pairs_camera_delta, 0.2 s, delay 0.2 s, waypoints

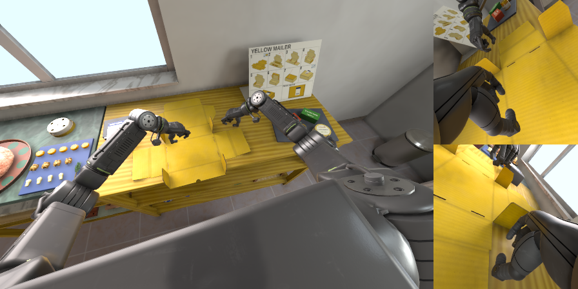R 66 -99 754, -16 56 81, -98 -18 -7, 16, tips 14 19 91, 14 60 92, 5 37 62, -8 34 55, -18 33 50. L -164 -20 661, -2 54 84, -86 41 -29, 17, tips 14 -19 90, 14 -60 91, 5 -36 62, -8 -33 55, -18 -33 50. Base. Head -17 58. Camera 631, 0 -53 -85

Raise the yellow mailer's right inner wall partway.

R: rotation rx=+0.6 ry=-0.1 rz=+0.0 grip=-1 thumb thumb_x=+0 thumb_y=+0 thumb_z=+0 index index_x=+0 index_y=+0 index_z=+0 middle middle_x=+0 middle_y=+0 middle_z=+0 ring ring_x=+0 ring_y=+0 ring_z=+0 little little_x=+1 little_y=+0 little_z=+0 | L: position x=+26 y=-6 z=+13 rotation rx=+0.8 ry=+0.4 rz=-0.9 grip=-1 thumb thumb_x=+0 thumb_y=+0 thumb_z=+0 middle middle_x=+0 middle_y=+0 middle_z=-1 ring ring_x=+0 ring_y=+0 ring_z=-1 little little_x=+0 little_y=+0 little_z=-1 | base forward=+0 left=+0 turn_left=+0.0 | head pan=-0.2 tilt=-0.1
